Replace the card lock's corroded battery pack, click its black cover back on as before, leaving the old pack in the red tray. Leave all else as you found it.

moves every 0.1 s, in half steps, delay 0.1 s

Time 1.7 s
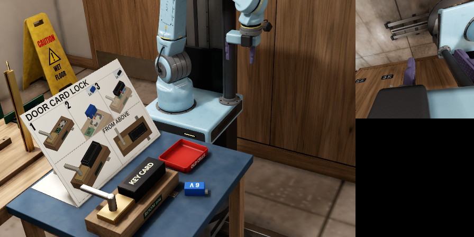C531 R548654590500600500414500551072e492579645

hold
R492504490
R478508475
R460514454
R445520436
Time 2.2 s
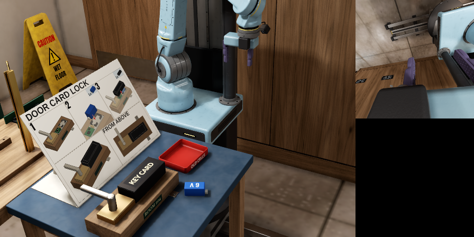C531 R544655585500600500414500551072e492579644

R435524424
R433524424
R434524422
R434524422
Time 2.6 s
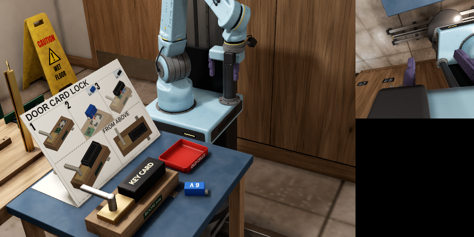C531 R531660570500600500414500551072e493580638

R433526424
R431526424
R432524422
R434524422
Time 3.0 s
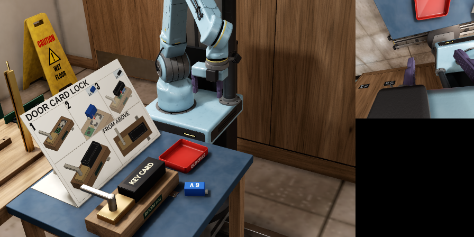C531 R515666551500600500414500551072e494584624

R432524422
R432524422
R432526422
R434526422
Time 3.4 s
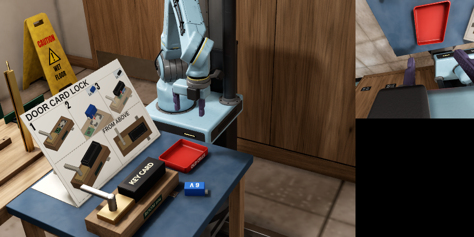C531 R500671534500600500414499551072e492590609

R433524424
R433524424
R435526424
R435526424
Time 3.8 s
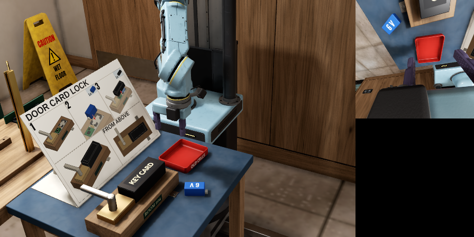C531 R486677517499600500414499551072e487599594

R445520436
R458514453498498498500
R477508473
R490504488500500500500
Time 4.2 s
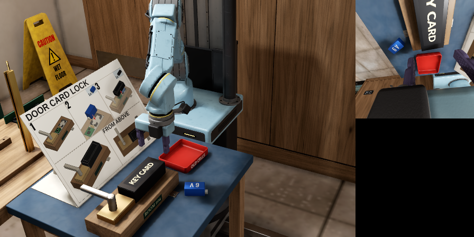C531 R476680506501600500413501550072e483607585

hold
hold
R498502500
R492508490
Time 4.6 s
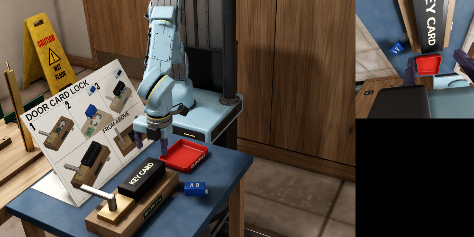C531 R476680506500600500414500550072e483607584

R482518476
R469532461
R460542454
R470548466
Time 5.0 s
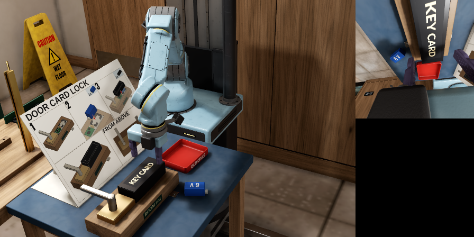C531 R471685500500600500414500550072e481612580

R485548485
R494542499
R493538503
R495532503e505506495
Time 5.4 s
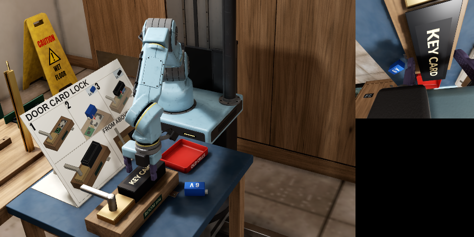C531 R468696497500600500414500550072e478620574

R495526503
R498516502
hold
hold
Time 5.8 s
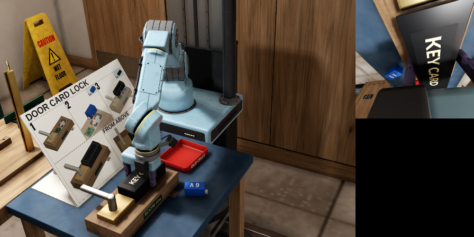C531 R467700497500600500414500550072e478620573

R500498500500500500460
R500500500500500500460
R500500500500500500460
R500500500500500500460
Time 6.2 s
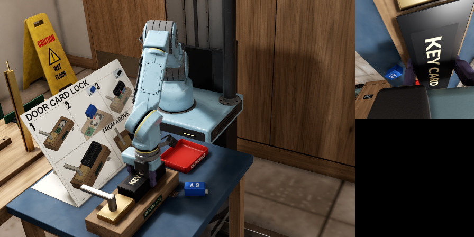C531 R467700497500600500414500551058e478620573

R502500500500500500490
R502500500500500500490
R502500500500500500490
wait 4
R502490498
R502480498
R502460500
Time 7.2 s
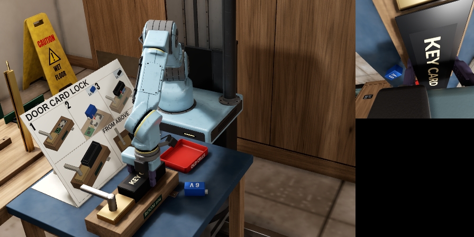C531 R467698497500600500414500551057e479620573

R500454500
R500454500
R500464500
R500480500
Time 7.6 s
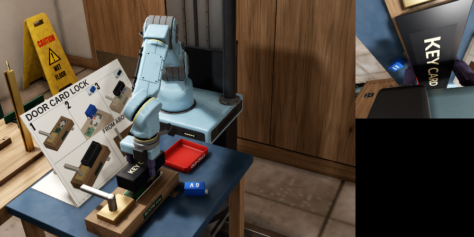C531 R467690497500600500414500551057e479618575

R500494500
hold
hold
R517500509
R537500519
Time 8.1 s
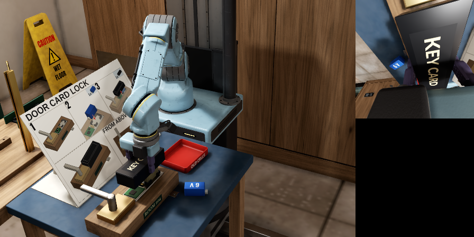C531 R467688497500600500414500551057e479616576

R557498529
R566500535
R574500539
R576498539
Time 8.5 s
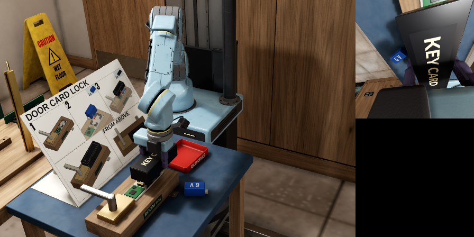C531 R478688503500600500414500551057e484611580

R574498539
R572500538
R572500538
R574498537
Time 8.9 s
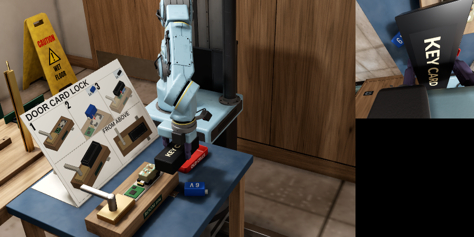C531 R496688513500600500414500551057e494604588

R574498537
R572502536
R572512538
R566522535
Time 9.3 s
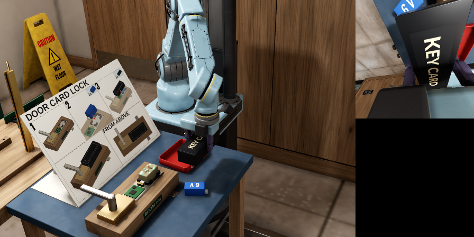C531 R512689521500600500414500551057e501601594

R554544529
R537564519
R520574510
R507572503
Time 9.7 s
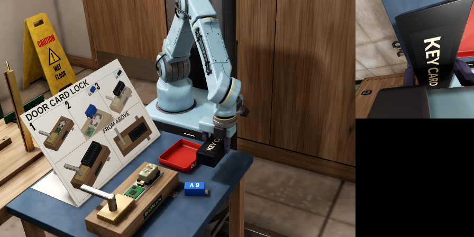C531 R522700526500600500414500551057e506604592

R500554500
R498538500
R500520500
R500510500500500500510
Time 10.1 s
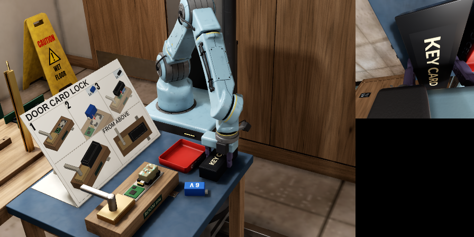C531 R523710527500600500414500550057e507608588

hold
hold
hold
hold
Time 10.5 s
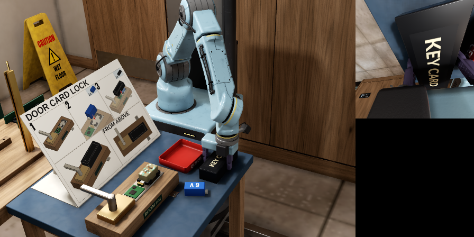C531 R523711527500600500414500550067e507608588

hold
R504480499
R507458497
R503430496
R493416495500500500476
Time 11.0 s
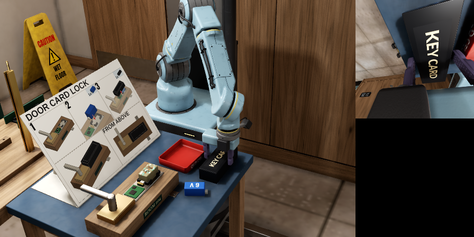C531 R523703526500600500414500550067e507605591

R470418488
R443436479
R418466470
R406490468
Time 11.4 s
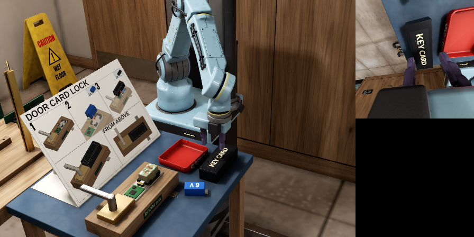C531 R515689523500600500414500551044e502601594

R403502467
R404502467
R405502465
R405504465
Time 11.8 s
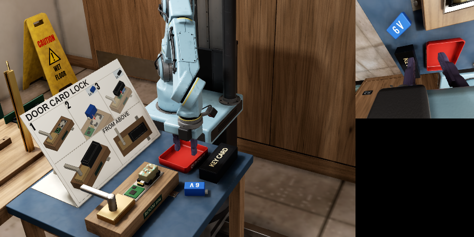C531 R494689515500600500414500550043e493603590

R404504467
R408504468
R430502474
R452502485
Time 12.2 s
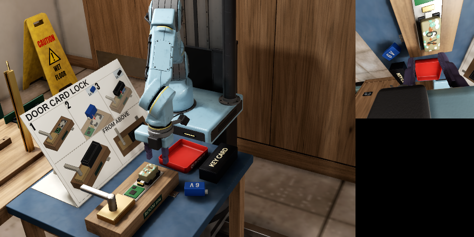C531 R473690507500600500414500551043e481608583

R477500492
hold
R500500500
hold
R500502500
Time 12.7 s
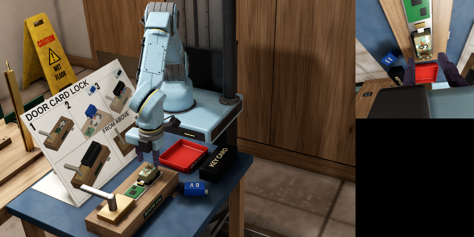C531 R470690506500600500414500550043e480609582

R497518495500498500500
R492534490
R489540492
R492534500
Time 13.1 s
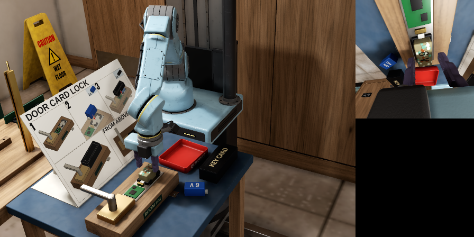C531 R468696505500600500413500550043e479612579

R495520503
hold
hold
R500500500500500502460
R500500500500500502460
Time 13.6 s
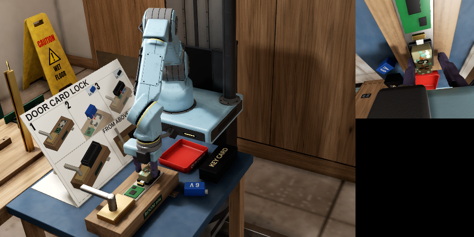C531 R468698505500600500413500550043e479613579

R500500500500500500460
R500500500
hold
R500500500500500500464
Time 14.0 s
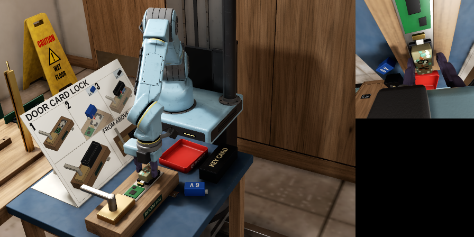C531 R468698505500600500413500550031e479613579

hold
hold
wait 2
R500482500
R502462502500498500500
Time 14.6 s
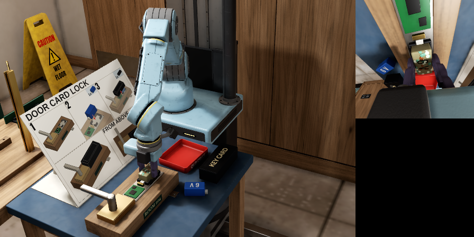C531 R468698506500600500413500550030e479612579

R508446514500490500500
R517448530500478500500
R534472556500458500500
R546498578500442500500
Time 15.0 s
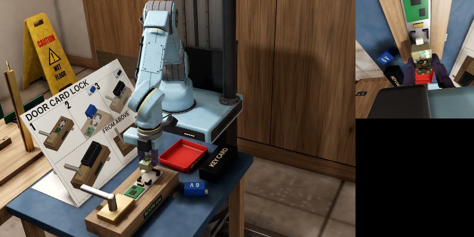C531 R470688510500600500408500539030e480604587

R552512590500434500500
R553514594500430500500
R553516592500432500500
R552518591500432500500
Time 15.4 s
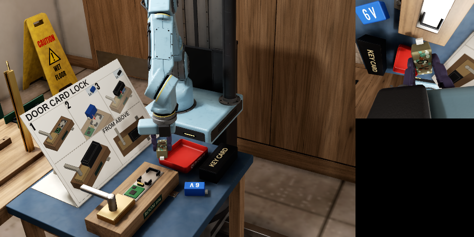C531 R480690527500600500400500496030e480596597

R549524585500436502500
R544532576502444502500
R529538550502464500500
R512538521500484500500
